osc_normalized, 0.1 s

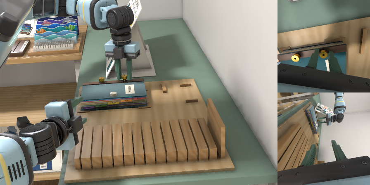R 335 -125 144, 36 93 -8, -8 12 99, 45. L 458 316 65, 0 0 -100, 92 -39 0, 28. Base. Camera 446 -1199 628, 4 92 -38, 100 -6 -5

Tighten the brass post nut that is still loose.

[0.000, 0.000, 0.000, 0.000, 0.000, 0.000, 0.18, 0.001, 0.000, -0.003, 0.004, -0.004, 0.334, 0.50, 0.000, 0.000, 0.000]
